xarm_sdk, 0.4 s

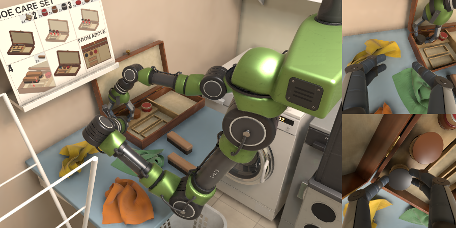R 772 59 936, 0 0 -100, -74 -67 0, 44, tips 0 -30 144, 12 29 146, -12 33 146. L 629 238 1041, 69 -28 -67, -35 -94 3, 55, tips 0 37 145, 12 -36 147, -12 -35 146. Base. Camera -179 808 1815, 53 -61 -59, -75 -66 -1
right.set_servo_cartesian([772.0, 59.4, 936.1, 179.9, -0.2, -48.1])
right.set_gripper_position(294)
right.move_thumb(0.0, -29.8, 144.4)
right.move_index(11.5, 29.2, 145.8)
right.move_middle(-11.5, 32.6, 146.2)
left.set_servo_cartesian([629.4, 238.3, 1041.1, 177.4, -47.5, -18.3])
left.set_gripper_position(371)
left.move_thumb(0.0, 37.0, 145.1)
left.move_index(11.5, -35.6, 146.7)
left.move_middle(-11.5, -34.7, 146.1)
base.move(0.0, 0.0, 0.0)

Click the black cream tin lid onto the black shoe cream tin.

right.set_servo_cartesian([771.1, 58.6, 919.7, 179.8, -0.1, -48.0])
right.set_gripper_position(197)
right.move_thumb(0.0, 1.8, 132.5)
right.move_index(11.5, 4.8, 138.2)
right.move_middle(-11.5, 3.8, 137.4)
left.set_servo_cartesian([629.5, 238.3, 1040.9, 177.4, -47.5, -18.4])
left.set_gripper_position(370)
left.move_thumb(0.0, 36.7, 145.0)
left.move_index(11.5, -35.8, 146.7)
left.move_middle(-11.5, -34.2, 146.2)
